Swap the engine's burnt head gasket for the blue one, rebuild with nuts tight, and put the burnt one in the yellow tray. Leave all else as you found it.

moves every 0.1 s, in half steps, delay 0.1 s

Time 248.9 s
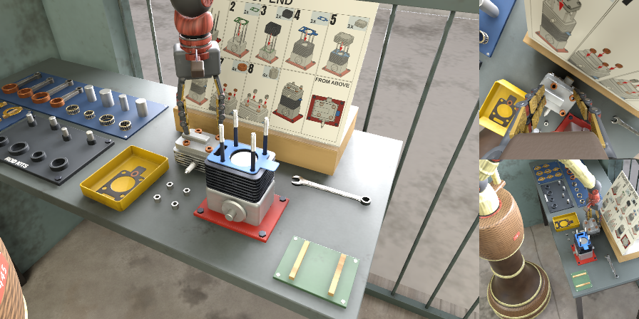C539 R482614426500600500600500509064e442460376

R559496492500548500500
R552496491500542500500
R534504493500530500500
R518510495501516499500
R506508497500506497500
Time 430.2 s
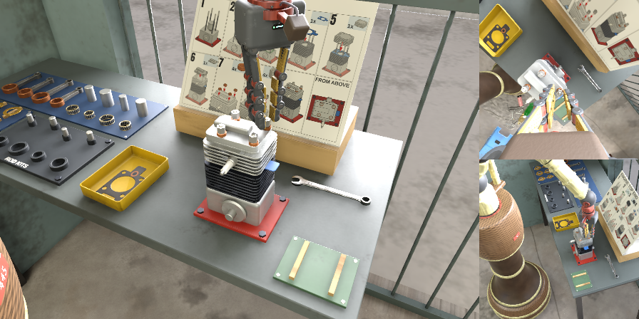C539 R512581381500600500588500548020e451434342

R497496497500374500500
R497496497501374499500
R500496497501380499500
R500496497500422500500
R500496497500466500500
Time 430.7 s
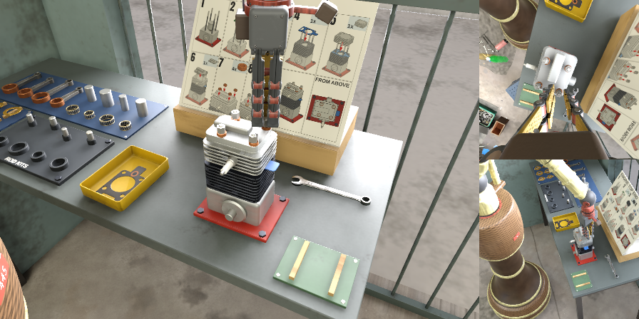C539 R512581381500600500498500600020e451434342

hold
hold
R497496497
R497496497500502500480
hold
hold
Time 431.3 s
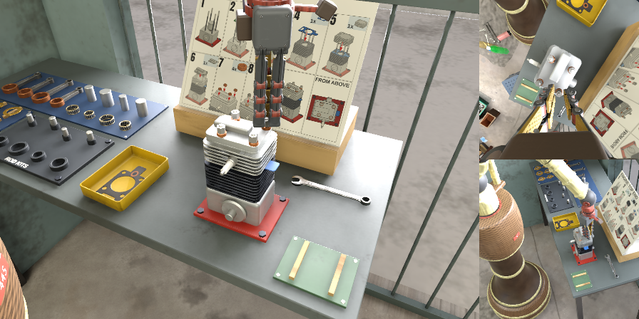C539 R512581381500600500496500600020e451434342

hold
hold
hold
hold
hold
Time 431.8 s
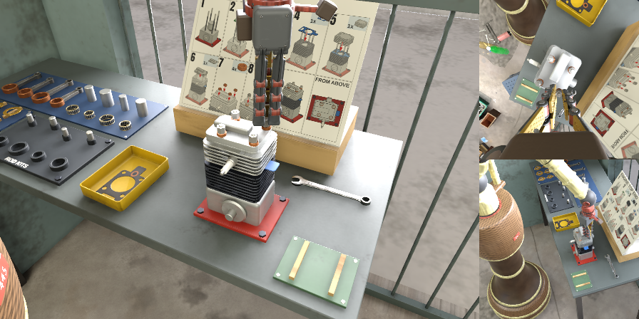C539 R512581381500600500496500600012e451434342

hold
hold
R499496499500524500500
R499496499500568500500
R497496497500602500500
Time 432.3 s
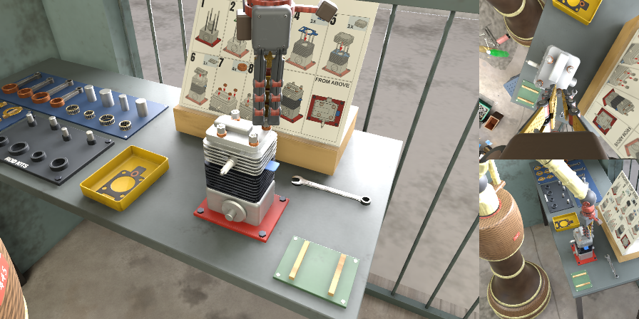C539 R512581381500600500507500600011e451434342

R498496496500616500500
R498496496500618500500
R498496496500618500500
R498496496500618500500
R497496494500618500500
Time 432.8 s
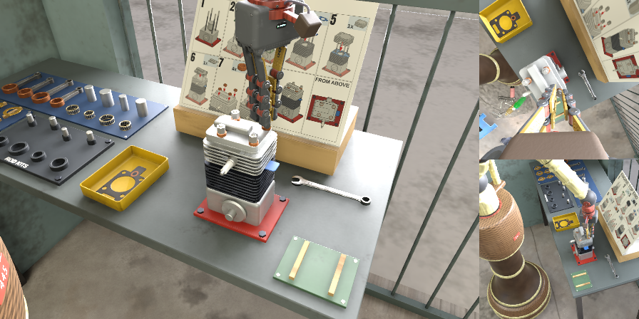C539 R512581381500600500587500549011e451434342

R497496494500620500500
R496496496500620500500
R496496496501618501500
R494496495501618501500
R494496495500618500500
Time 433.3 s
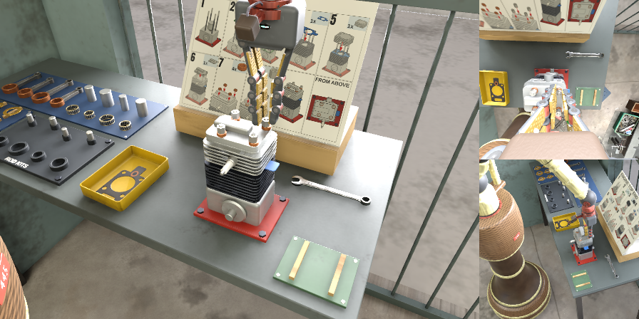C539 R513581381500600500587500451011e451434342

R494498495499618501500
R493498496500618503500
R493498496501618501500
R493498496501618501500
R494498497501618501500
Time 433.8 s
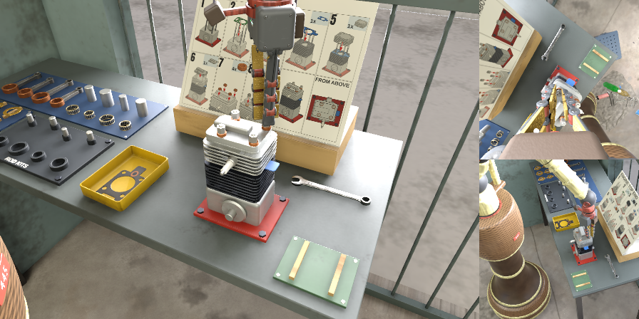C539 R513581381501600500493500400011e451434342

R494498497501620501500
R493498499501620501500
R493498499501608501500
R494498500501586501500
R494496500501570501500
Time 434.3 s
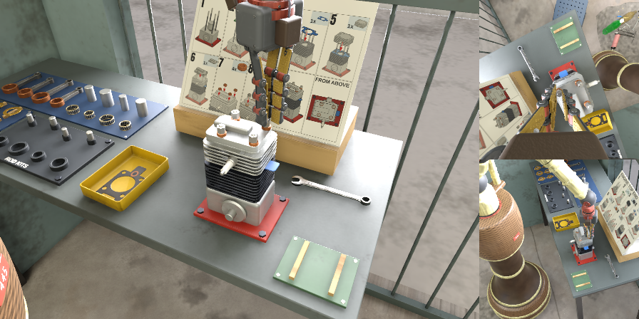C539 R513581380501600499419500442011e451434342

R494496500501564501500
R494496500501564501500
R494496500501564501500
R496496499501550501500
R496496499503528500500
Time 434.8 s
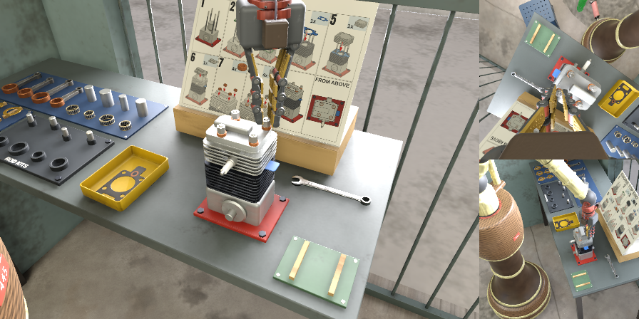C539 R512581380500600499400500496011e451434342

hold
hold
R498496496500500500500
hold
hold
hold
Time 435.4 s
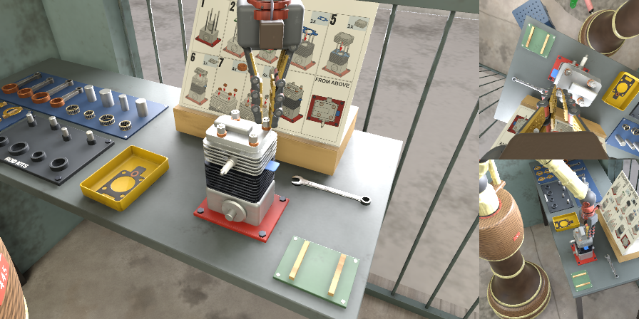C539 R512581381500600500400500501011e451434342

R498496496500500500510
R498496496500500500509
hold
hold
R499496499
hold
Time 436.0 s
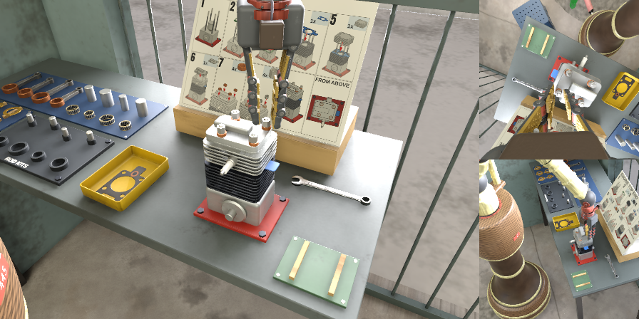C539 R512581380500600500400500501021e451434341

R499498499500496500500
R499496499500468500500
R499496499500430500500
R497496500500406500500
R497496497500400500500
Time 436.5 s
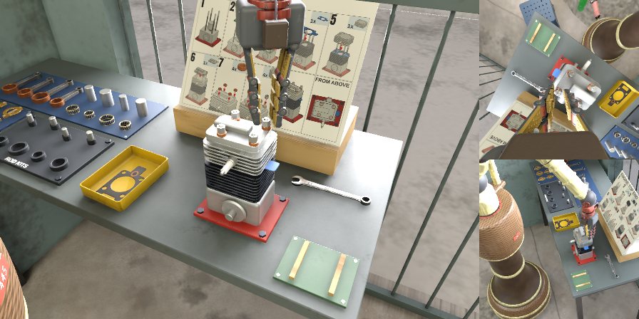C539 R512581381500600500402500479020e451434342

R497496497500400500500
R498496496500402500480
R499496499500430500500
R500496497500468500500
hold
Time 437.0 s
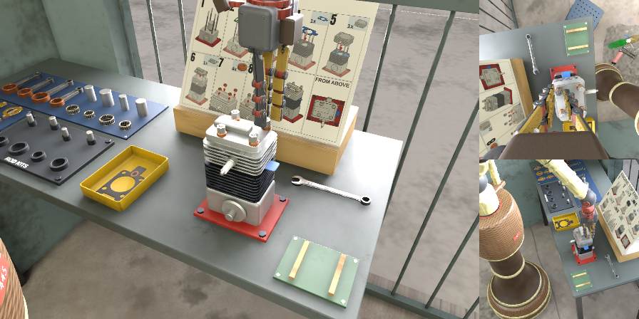C539 R512581381500600500447500415020e451434342

hold
hold
hold
hold
hold
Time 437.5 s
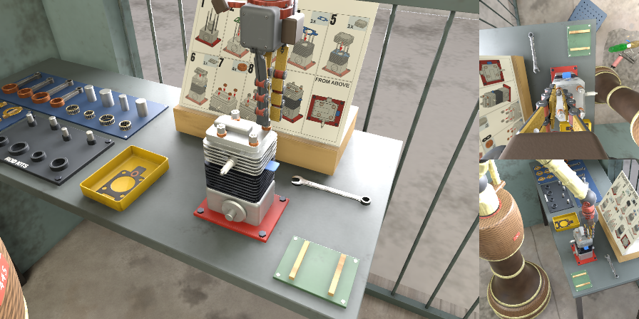C539 R512581381500600500450500414012e451434342

hold
hold
R497496497500518500500
R497496497500540500500
R497496497500556500500
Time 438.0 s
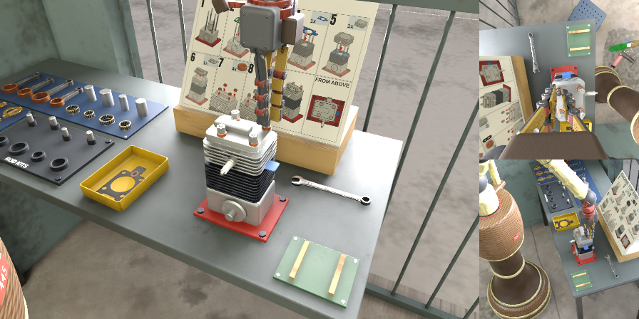C539 R512581380500600500447500415011e451434342

R497496497503562500500
R499496499503562500500
R499496499500562500500
R499496499500562500500
R499498499500562500500
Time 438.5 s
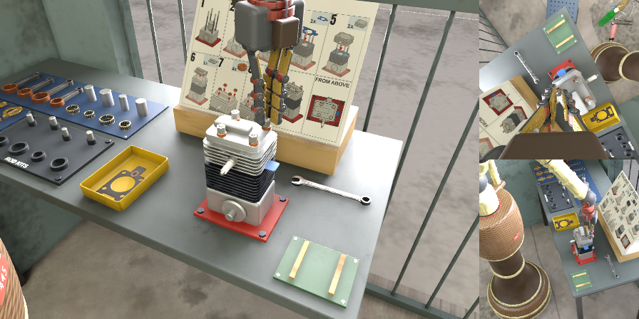C539 R512581380500600500413500451011e451434342

R497498497503562500500
R497498497500560500500
R497498497500544500500
hold
hold
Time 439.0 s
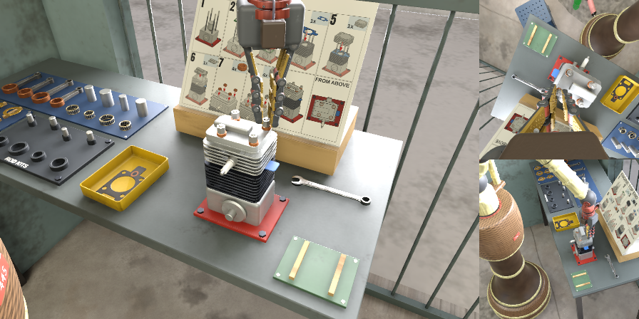C539 R512581381500600500400500499010e451434342

hold
R497498497501502501513
hold
hold
hold
hold
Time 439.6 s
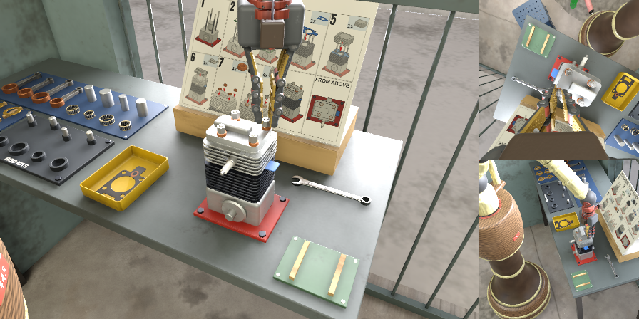C539 R512581381500600500400500500012e451434342

hold
hold
hold
hold
hold
R499486499501478499500
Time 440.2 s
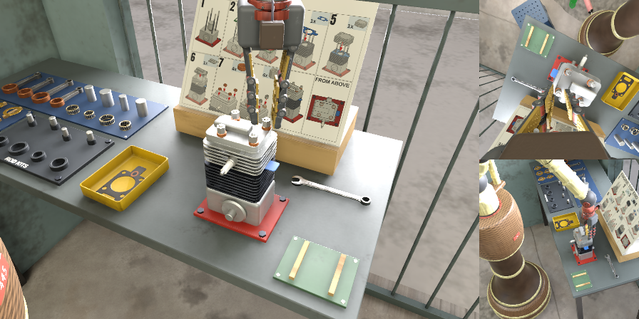C539 R512581381499600500400499500024e451434342

R499478499501454499500
R500466497499424499500
R503462497499404499500
R511464500500390500500
R517474502500388500500
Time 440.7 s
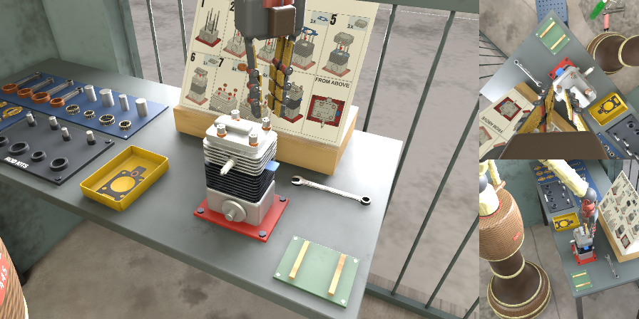C539 R513576381501600500411501455024e449431341

R528482505500388500500
R536488506500388500500
R538494506499388501500
R540496507500386500500
R540496507500386500500
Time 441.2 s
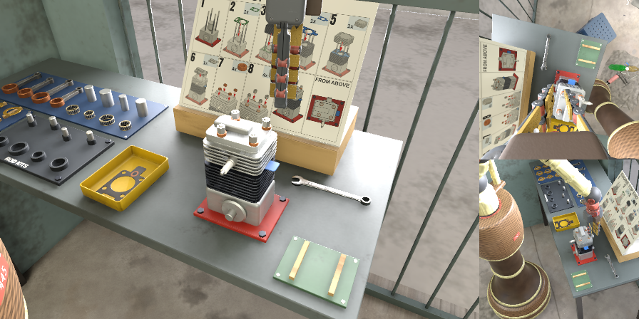C539 R520572382500600500486500401024e452433341

R540496507501388499500
R540496507501388499500
R541496508501388499500
R543496507500386497500
R543498507500386497500
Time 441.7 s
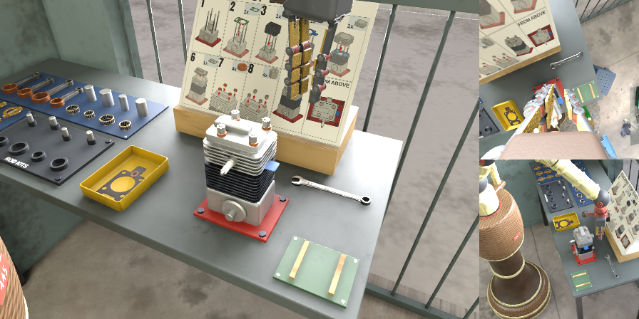C539 R530572385499600500574501433024e458438342

R543496507501388499500
R541496508500388500500
R540498507500388500500
R541498508500386497500
R541504508501388499500
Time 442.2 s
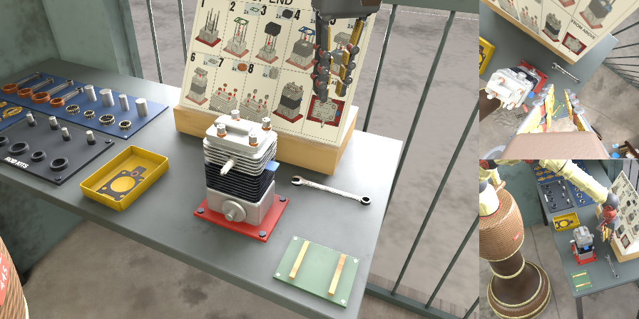C539 R541572387499600500597501524024e464445344

R537516507501392499500
R528544505501416499500
R518572501501444499500
R508600500501472499500
R503618497
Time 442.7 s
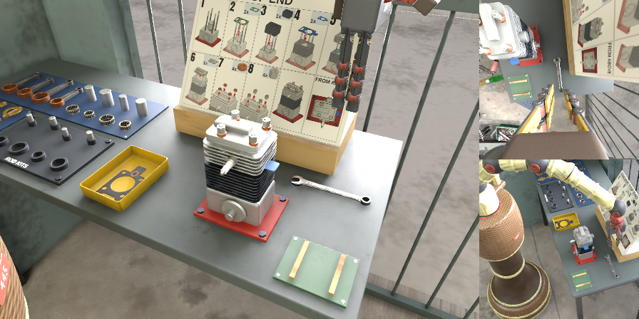C539 R550581390499600500551501586024e471456346

R496626496
R496622496
R497604497
R497582497
R497554497
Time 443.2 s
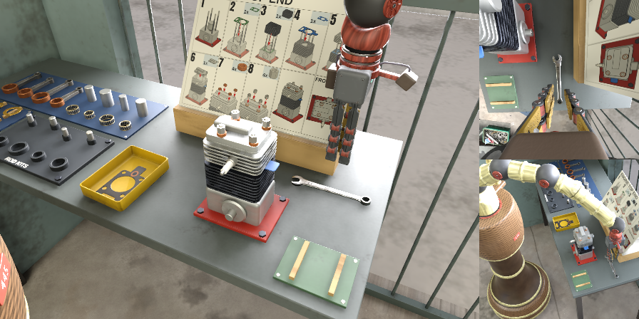C539 R551611390499600500547501588024e477476350

R496534496
R497514497
hold
hold
hold
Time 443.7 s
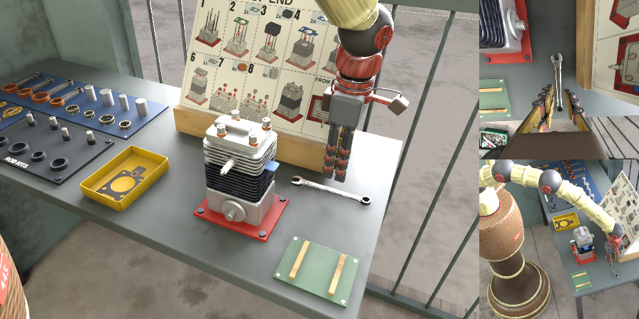C539 R550620390500600500547500588024e478483350

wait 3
R497510497
R497524497
R494538497
R496540499
R496538499
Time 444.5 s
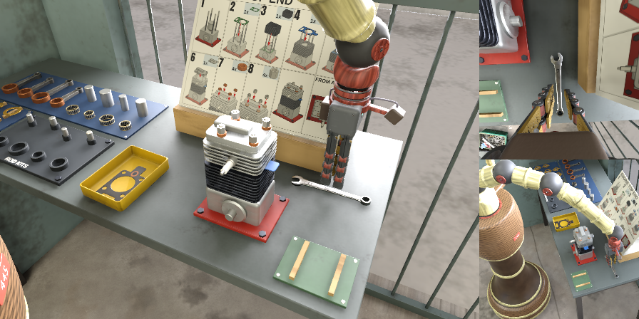C539 R550625390500600500547500588024e479487351

R497530497
R498514496
hold
hold
R497496497
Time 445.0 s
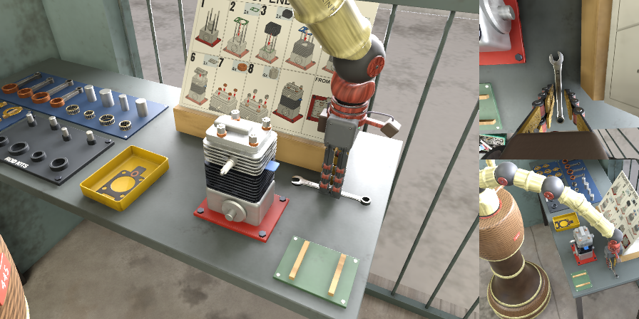C539 R550631390500600500547500588024e479492351

hold
R499498499
R499500499
R497502497
R497504497
R497504497
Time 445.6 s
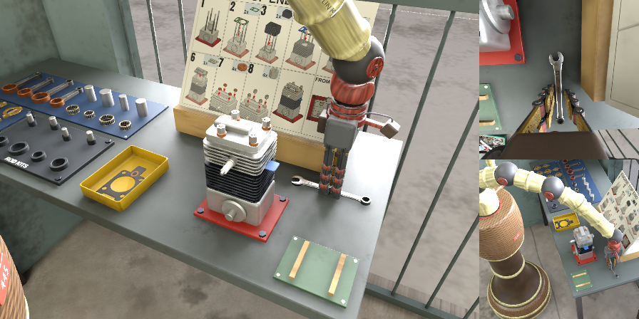C539 R550632390500600500547500588024e479493351

R497504497
R497496497
hold
hold
hold
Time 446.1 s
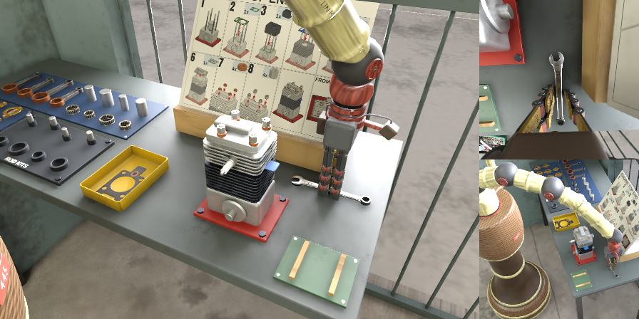C539 R550632390500600500547500588024e479493351

hold
hold
hold
R500498497500500500476
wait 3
R499498499
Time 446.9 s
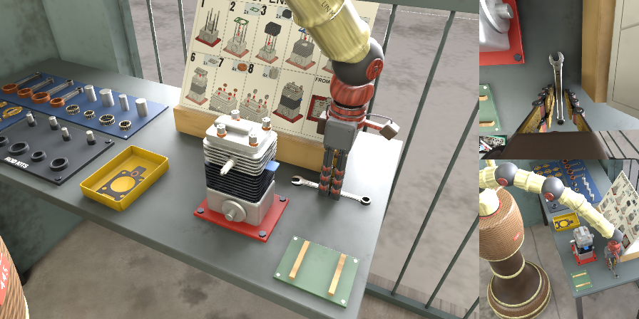C539 R550632390500600500547500588022e480494351

hold
hold
hold
hold
hold
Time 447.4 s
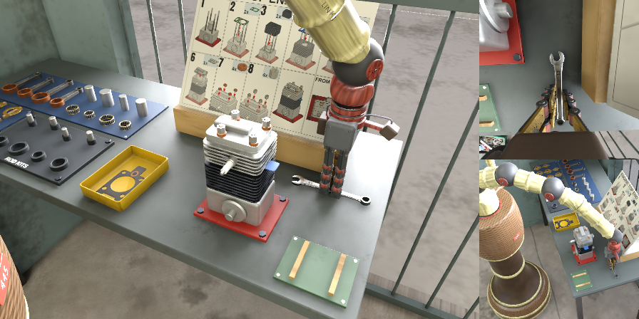C539 R550633390500600500547500588013e480494351

hold
hold
R497482497
R497468497
R499456499
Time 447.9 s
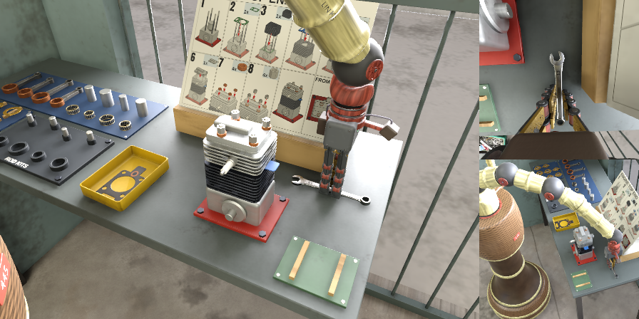C539 R550632390500600500547500588012e479493351

R497458497
R497472497
hold
hold
hold
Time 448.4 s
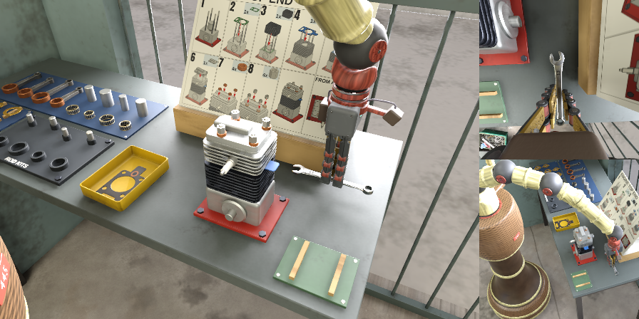C539 R550625390500600500547500588012e479487351

R500494497
hold
hold
hold
R497478497
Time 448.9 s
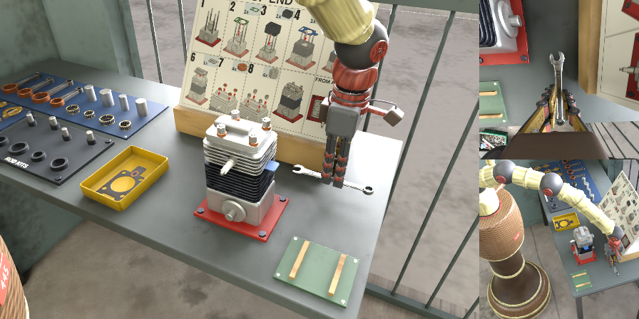C539 R550625390500600500547500588012e479487351

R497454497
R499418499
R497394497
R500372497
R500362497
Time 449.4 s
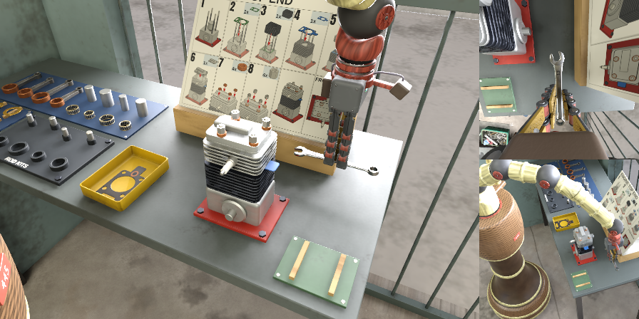C539 R550609390501600501547499588012e476476350

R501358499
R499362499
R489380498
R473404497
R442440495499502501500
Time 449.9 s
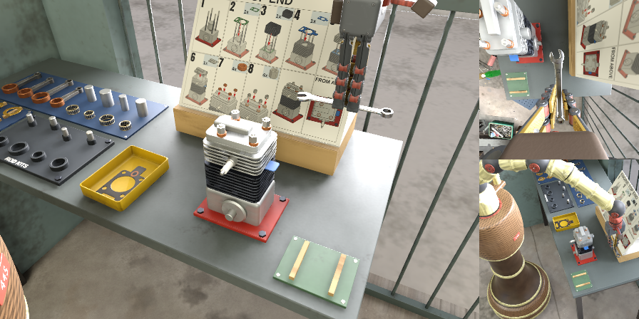C539 R548576390500600501547499588000e468451345

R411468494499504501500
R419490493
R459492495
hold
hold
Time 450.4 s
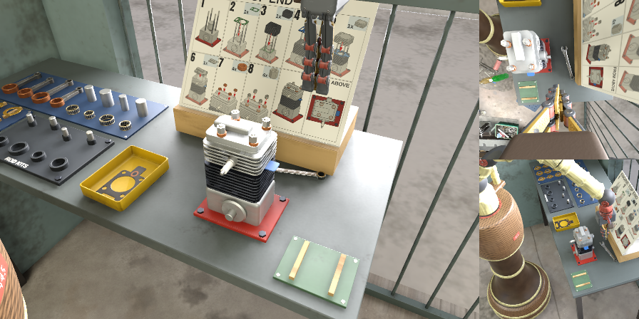C539 R534572389501600500549500587000e460441344

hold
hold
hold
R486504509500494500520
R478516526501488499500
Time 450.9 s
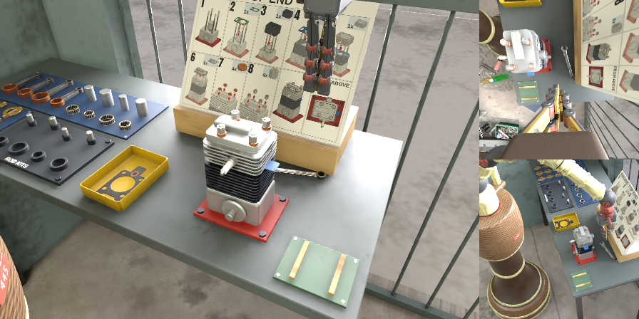C539 R535572389500600500549500587000e460441344

R461536551500478500500
R450546569500470500500
R446562573500466500500
R453572563501470499500
R469594537501482499500
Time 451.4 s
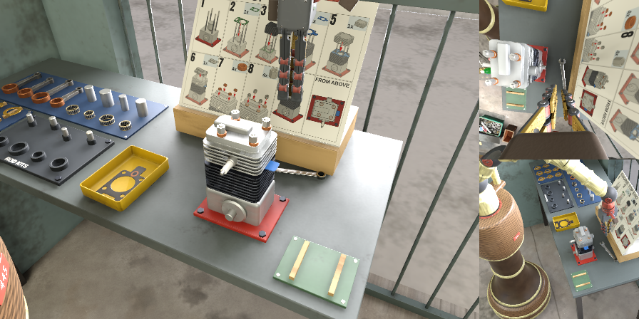C539 R525584404500600499528501596014e458447353

R485608513
R497606500503498500500
R500588497
R498560496
R497536494
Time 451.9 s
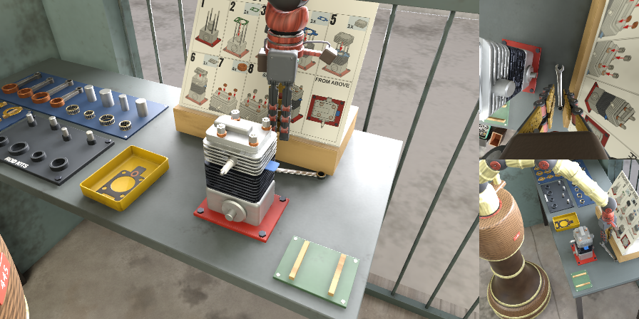C539 R522609408500600500522500597020e462464361

R499514499
R500502497
hold
hold
hold
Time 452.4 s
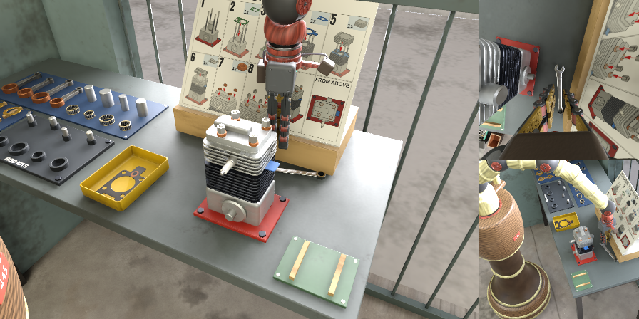C539 R522612408500600500523500597020e463467361

R497496497
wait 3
R500510497
R500528497
R500546497
R500552500
